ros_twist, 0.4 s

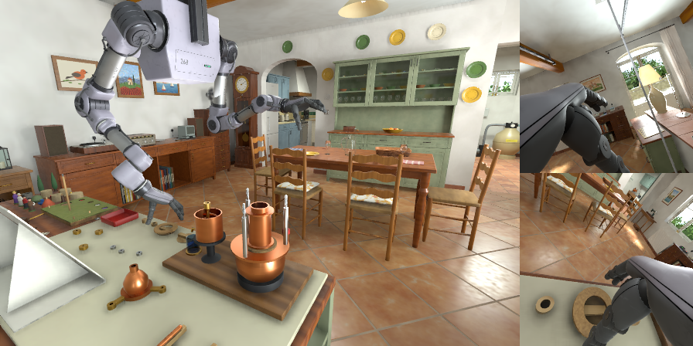R 51 -200 65, 0 0 -100, 50 86 0, 96, tips 15 -11 123, 26 105 125, 5 105 126, -16 105 122, -40 101 104. L 457 249 426, 66 -26 -71, -75 -13 -65, 96, tips 15 12 123, 26 -105 124, 5 -106 125, -16 -106 122, -40 -102 103. Base. Camera 836 -771 467, -51 83 -25, 85 52 -1

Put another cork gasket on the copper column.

right_twist: {linear: {x: 0.001, y: -0.002, z: -0.018}, angular: {x: 0.00, y: 0.00, z: 0.00}}
right_gripper: {position: 0.095}
right_thumb: {thumb_x: 0.000, thumb_y: 0.000, thumb_z: 0.000}
right_index: {index_x: 0.000, index_y: 0.000, index_z: 0.000}
right_middle: {middle_x: 0.000, middle_y: 0.000, middle_z: 0.000}
right_ring: {ring_x: 0.000, ring_y: 0.000, ring_z: 0.000}
right_little: {little_x: 0.000, little_y: 0.000, little_z: 0.000}
left_twist: {linear: {x: 0.000, y: 0.000, z: 0.000}, angular: {x: 0.00, y: 0.00, z: 0.00}}
left_gripper: {position: 0.096}
left_thumb: {thumb_x: 0.000, thumb_y: 0.000, thumb_z: 0.000}
left_index: {index_x: 0.000, index_y: 0.000, index_z: 0.000}
left_middle: {middle_x: 0.000, middle_y: 0.000, middle_z: 0.000}
left_ring: {ring_x: 0.000, ring_y: 0.000, ring_z: 0.000}
left_little: {little_x: 0.000, little_y: 0.000, little_z: 0.000}
cmd_vel: {linear: {x: 0.000, y: 0.000}, angular: {z: 0.000}}
